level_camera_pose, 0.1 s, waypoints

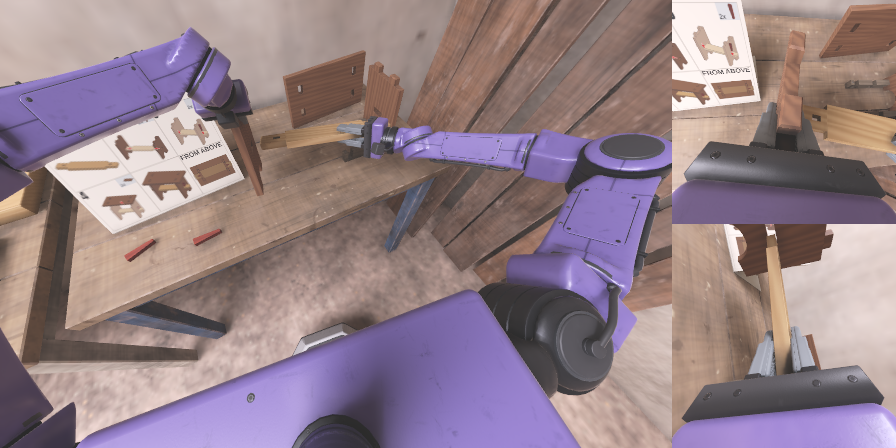R 18 412 550, -90 16 41, -6 -97 24, 22. L -234 320 485, -17 77 62, 96 0 26, 22. Base. Head -19 59. Camera 604, 0 86 52, 100 0 0
R505603387410516541494403524022 L441580371483577562596500526022 B500500500 E500500

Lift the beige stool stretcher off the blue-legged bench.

R503603387410515540494403524000 L441580371483576562596500526000
